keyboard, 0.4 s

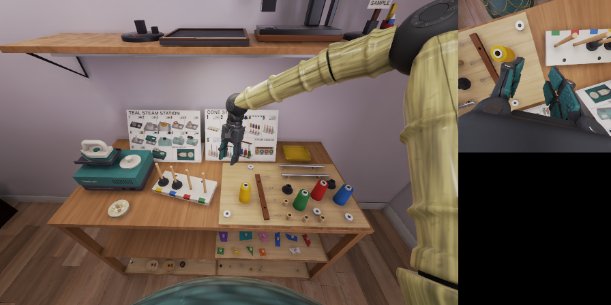R -1 525 568, -14 97 -20, -82 0 57, 48. Base. Camera 742, 0 66 75, 100 0 0

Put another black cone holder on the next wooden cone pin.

> d89 f29 s2 q2
